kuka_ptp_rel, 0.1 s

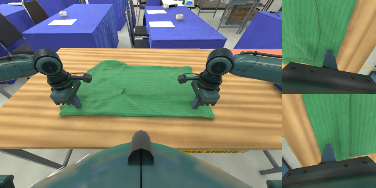R joints 90 57 -96 119 88 -86 -28, 389 -227 837, -2 -2 -100, 100 1 -2, 0. L joints 97 63 -104 118 89 -81 -36, 395 268 833, -1 -1 -100, -100 0 1, 0. Torso joints 298. Base. Head 0 48. Camera 108 0 1224, 67 0 -74, 0 -100 0

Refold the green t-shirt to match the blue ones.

L: PTP_REL {A1 -0.17, A2 -0.01, A3 -0.07, A4 -0.02, A5 -0.16, A6 0.16, A7 0.00}
